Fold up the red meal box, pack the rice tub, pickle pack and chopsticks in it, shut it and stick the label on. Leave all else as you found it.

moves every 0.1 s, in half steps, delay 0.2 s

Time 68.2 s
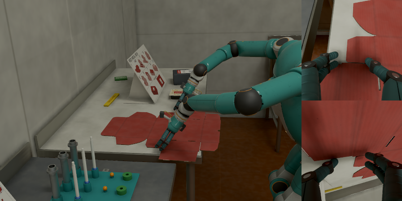C521 R531682701445582486494479402060t500461645i512538646m488538646e616619757 L507685602445582513521499598060t500539646i512462647m488462646e580615535

R545504492 L555506489501498489500
R522504495 L526506494
hold
Lm500499500
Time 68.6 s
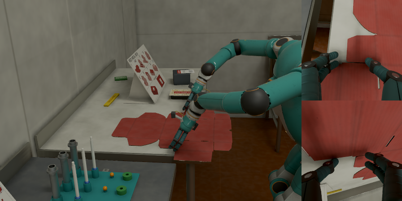C521 R541682699447584485495479402059t500461646i512538646m488538646e621618760 L521684599450586512519498598060t500539646i512462647m488463647e584613529

L500508500500500497500
hold
Rt500499500
R496488493499500496500 L506488498506500495500
R492462478501500492500 L513458494515500487500
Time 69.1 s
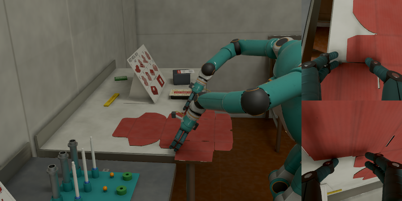C521 R541682699448584485495480402059t500461646i512538646m488538646e621618761 L521685599451586512520498598060t500539646i512462647m488462647e584613529

R490454454503502487500 L532442489532502479500
R498478424504502479500 L563460479546504468500
R502500408506502472500 L583478471552506463500
R503506405507504471500e425498417 L584482473555506463500
